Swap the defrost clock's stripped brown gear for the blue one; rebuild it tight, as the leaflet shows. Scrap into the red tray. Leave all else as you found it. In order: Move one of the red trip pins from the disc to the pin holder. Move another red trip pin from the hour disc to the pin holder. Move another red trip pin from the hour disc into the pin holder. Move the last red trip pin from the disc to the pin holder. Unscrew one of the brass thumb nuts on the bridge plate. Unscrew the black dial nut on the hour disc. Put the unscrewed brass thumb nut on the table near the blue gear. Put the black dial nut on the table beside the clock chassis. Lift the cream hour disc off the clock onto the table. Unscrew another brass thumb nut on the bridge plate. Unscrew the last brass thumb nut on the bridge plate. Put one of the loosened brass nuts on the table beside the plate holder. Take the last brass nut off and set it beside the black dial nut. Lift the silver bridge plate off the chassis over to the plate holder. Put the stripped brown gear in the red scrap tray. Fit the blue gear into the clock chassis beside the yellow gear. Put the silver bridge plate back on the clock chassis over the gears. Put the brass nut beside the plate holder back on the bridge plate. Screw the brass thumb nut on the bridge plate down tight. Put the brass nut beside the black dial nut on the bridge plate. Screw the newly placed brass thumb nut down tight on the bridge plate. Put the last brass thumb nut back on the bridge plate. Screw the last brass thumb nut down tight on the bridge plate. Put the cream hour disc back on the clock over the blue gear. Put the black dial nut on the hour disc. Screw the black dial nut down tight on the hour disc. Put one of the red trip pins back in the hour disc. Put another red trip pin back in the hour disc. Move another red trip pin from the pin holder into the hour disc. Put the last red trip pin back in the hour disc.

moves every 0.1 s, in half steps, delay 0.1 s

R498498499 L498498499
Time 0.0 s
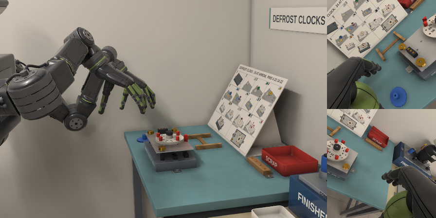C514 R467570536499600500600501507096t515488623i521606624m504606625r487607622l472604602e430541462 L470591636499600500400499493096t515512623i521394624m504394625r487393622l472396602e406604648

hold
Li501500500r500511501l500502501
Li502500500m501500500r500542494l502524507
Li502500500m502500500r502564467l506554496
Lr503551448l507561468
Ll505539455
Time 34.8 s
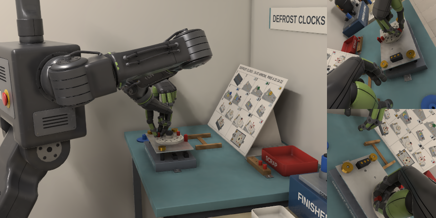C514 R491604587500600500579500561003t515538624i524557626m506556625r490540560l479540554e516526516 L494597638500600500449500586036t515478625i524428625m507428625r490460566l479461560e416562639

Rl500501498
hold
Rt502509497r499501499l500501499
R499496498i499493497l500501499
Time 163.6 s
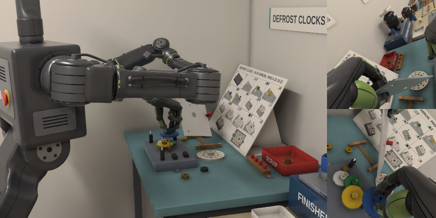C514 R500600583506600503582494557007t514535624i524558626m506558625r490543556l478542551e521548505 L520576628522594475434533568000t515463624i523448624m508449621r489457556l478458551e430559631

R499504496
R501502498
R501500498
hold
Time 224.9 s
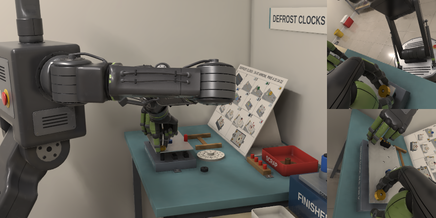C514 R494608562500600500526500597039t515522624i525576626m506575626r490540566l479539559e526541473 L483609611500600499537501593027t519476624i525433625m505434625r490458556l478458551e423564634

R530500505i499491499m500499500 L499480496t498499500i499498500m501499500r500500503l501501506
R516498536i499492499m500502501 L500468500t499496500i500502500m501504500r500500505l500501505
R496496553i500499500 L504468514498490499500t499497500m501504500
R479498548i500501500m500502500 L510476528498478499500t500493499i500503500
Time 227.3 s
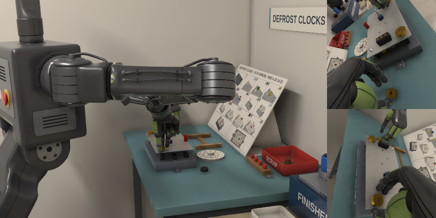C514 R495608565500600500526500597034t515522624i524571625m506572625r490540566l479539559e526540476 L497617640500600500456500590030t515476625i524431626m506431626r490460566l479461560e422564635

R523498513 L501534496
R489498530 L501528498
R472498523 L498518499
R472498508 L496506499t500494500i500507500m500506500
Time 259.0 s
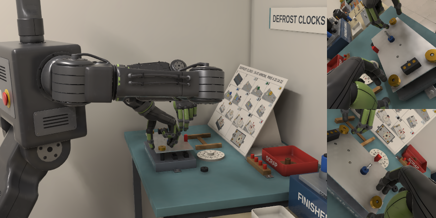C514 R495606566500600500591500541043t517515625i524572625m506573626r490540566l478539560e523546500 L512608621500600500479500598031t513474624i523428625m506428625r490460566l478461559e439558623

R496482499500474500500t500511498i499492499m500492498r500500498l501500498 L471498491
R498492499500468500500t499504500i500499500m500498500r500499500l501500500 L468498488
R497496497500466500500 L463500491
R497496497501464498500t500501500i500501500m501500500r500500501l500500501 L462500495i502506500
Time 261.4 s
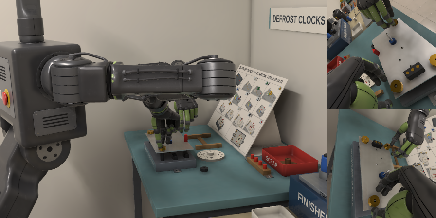C514 R495605565500600500535500594030t515524624i523569626m506569625r490541566l479539560e526539479 L512608616500600500479500598035t515478625i524428626m506428625r490460566l478461559e439559623

hold
hold
R498502499500494500500 L492498525
R498506499500488500500 L487498544
R498512499500482500500 L480496525
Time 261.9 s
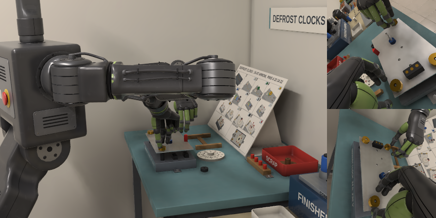C514 R495606565500600500532500595030t515524624i523569626m506569625r490541566l479539560e526539478 L512608620500600500479500598035t515478625i524428626m506428625r490460566l478461559e439558623

R498514499500478500500 L474496496
R496512499500480500500 L468498488
R496506499500486500500t500505500i500494500m500495500 L464500489
R496502499 L462500495
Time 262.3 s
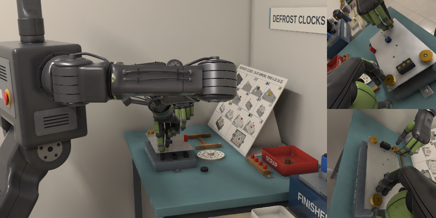C514 R495609565500600500519500598030t515524624i523569626m506569625r490541566l479539560e526540477 L508608620501600500479500598038t515478625i523423626m506428625r490460566l478461559e432562628

R496502501500500500500i500493500m500495500 L464500493i500507499
R498502501500504500500t500504500i500493499m500495500 L474500482i500507499e479506515
Rt500499500i500493500m500495500 L486500469i500503499m501505499
R496502499500504500500i500498500m500495500 L504498459i500499500
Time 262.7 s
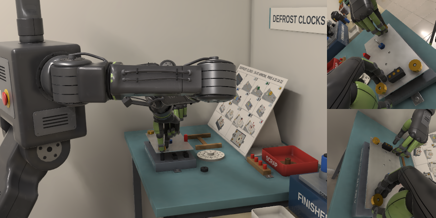C514 R495609566500600501519499598020t514527625i524562626m506562625r490541566l479539560e526540477 L502608617500600501479499598035t515479625i524430625m506427625r490460566l478461559e427564631

Rm500495500 L516498461m500501500
R497502497499504502500i500500499m500495500 L519498479
Rt502513497i499491497m500495497r500500499l500500499 L520498498
Rt503525492i498485495m499491494r500500497l501500497 L523498501t496493499
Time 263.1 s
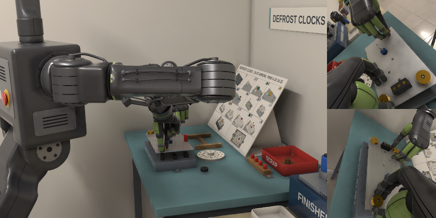C514 R495609566500600501521499598020t514525625i524561626m506559626r490541566l479539560e526540477 L504608611500600501479499598040t518484625i524429625m506429625r490460566l478461559e429564630

Rt505535487i497481493m499486492 L526498497t494492499
Rt505533487r500500497l501501497 L530498511t494490498
Rm500488494r500500497l501500497 L530496524t495488498
Rl500500498 L517496520t499495499
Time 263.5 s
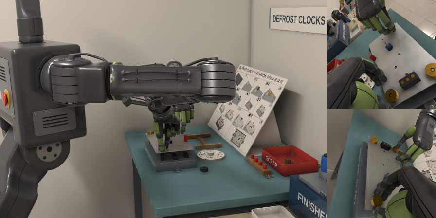C514 R495609566500600501521499598014t514529624i525559626m506556624r490541562l479540556e526540476 L511608614500600500479500598034t514478624i524428625m506429625r490460566l478461559e438560624

R494502498498500499500i495481492r500500497l500500498 Lt501501501
Lt502503501
Rr500501497l500501498 L496498501t502503501
hold
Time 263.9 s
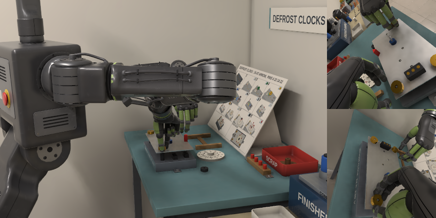C514 R495609566500600501521499598014t514529624i525560626m506557624r490540560l479540554e526540477 L512608616500600500479500598033t514477624i524428625m506429625r490460566l478461559e439559623

R494502498500502500500
Rt506532487r500501498l500501498
R494502498498502499500
R494502498498506499500
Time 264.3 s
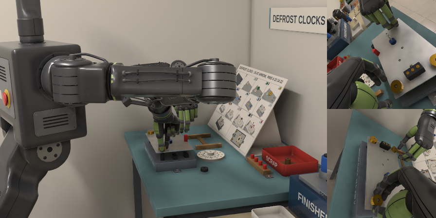C514 R495609566500600501522499597014t514529624i525560626m506557624r490541557l478541552e526541477 L512608616500600500479500598035t515478625i524428625m506429625r490460566l478461559e439559623

R494502498498518499500
R494502498499532502500r499501499l500501500
R494502498499538502500
R496502499500540500500
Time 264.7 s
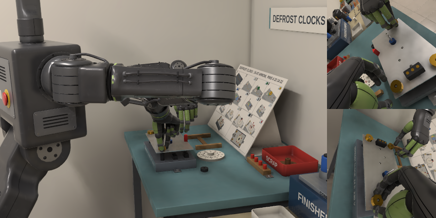C514 R495609566500600501535499594014t512529624i525559626m506558624r490542556l478542551e526543479 L512608616500600500479500598035t515478625i524428625m506429625r490460566l478461559e439559623

R496502499498540499500t511531487i495481492
R496500499498540499500
R496500499500542500500
R496500499500540500500t516531488m498485493
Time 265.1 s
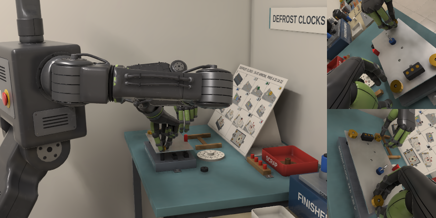C514 R495609566500600500563500578013t507530623i525557625m507559625r490543556l478542551e525547487 L512608616500600500479500598035t515478625i524428625m506429625r490460566l478461559e439559623

R496500499500528500500
R496500499500518500500t519531487
R498500499500512500500
R498500499498510499500
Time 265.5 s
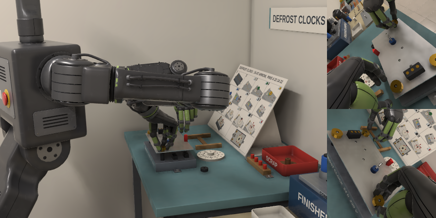C514 R494609566500600501576499565013t509530623i525557625m504558625r490543556l478542551e525549491 L512608616500600500479500598035t515478625i524428625m506429625r490460566l478461559e439559623

R500500500498510499500t518531487i495482492
R500500500500512500500
R498500499500512500500
R498500501500510500500t517532486i493481491
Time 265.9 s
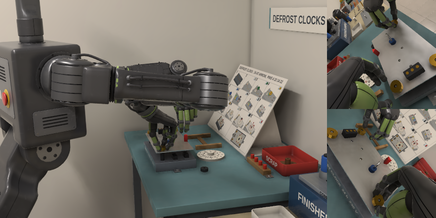C514 R495609565501600500580499560012t510530623i527557625m504558625r490543556l478542551e524549493 L512608616500600500479500598035t515478625i524428625m506429625r490460566l478461559e439559623

R498500501499510502500 L498498499
R498500501500510500500
R498500501500512500500t518532486i493480491
R498500501500512500500
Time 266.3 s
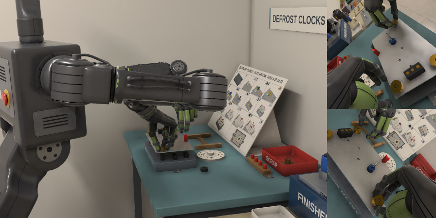C514 R495609565500600500583500556012t510530623i527557625m504558625r490543556l478542551e524550495 L512608616500600500479500598035t515478625i524428625m506429625r490460566l478461559e439559623

R499500502500512500500
R500500500500512500500t518532486i496480491
R498498499500496500500
hold
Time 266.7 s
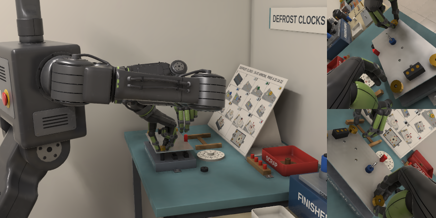C514 R495609565500600500587500550014t512529624i525558626m503558625r490543556l478542551e523550497 L512608616500600500479500598035t515478625i524428625m506429625r490460566l478461559e439559623

Ri492478489
hold
hold
Rt506518495i496488496m501493497 L491498524
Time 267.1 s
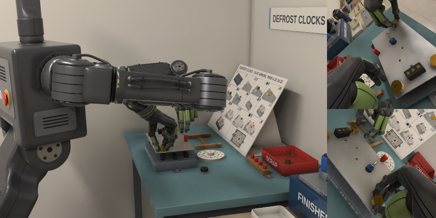C514 R495609565500600500584500553014t516529624i526558625m504557625r490543556l478542551e524550495 L513608616500600500479500598035t515478625i524428625m506429625r490460566l478461559e439559623

R495498496500500500500t489491503i502501501m501500500 L485498543
R490496493500496500500t489477507i504506501m500504501 L478494525
Rt490475506i503508500m499505500 L471494493
R495500490498496499500t488471506i502515500m499511500r500499502l500499501 L467496484
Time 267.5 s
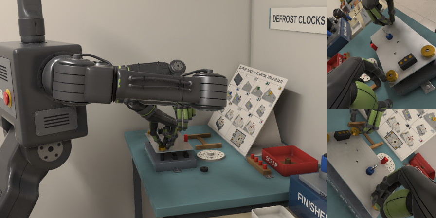C514 R495608567500600501584499554000t529545619i526556625m504558625r490543556l478542551e524550496 L510608622500600500479500598035t515478625i524428625m506429625r490460566l478461559e438559625

Rt486469505i500513501m501515500r500498506l501498505 L463500485
R499498496500498500500t487482501i498509501m502512500r500499504l500499503 L463500491
R498494501500496500500t496500500i497503500m503505500r501498504l501498505 L469500493i501507499
R499482504t500508500m502500501r500499505l500500503 L478500483i500506499
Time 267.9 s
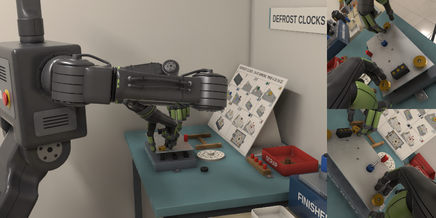C514 R494609565500600500583500556045t513512624i526571626m505573625r490541560l478541554e524549495 L504608619501600501479500598037t515478625i524426626m506425626r490460566l478461559e429563630

R501468502t503511500i498498500m501496501r500499506l501499505 L485502473i500501500
R512448508t502511499i499495499m500498499r500500503l501499503 L492500477m500503499
R531440516t501504500i499498500m500497500r500501502
R555456531t501511498i499495499m500494498r500501499l500500499 Li500499500m500499500
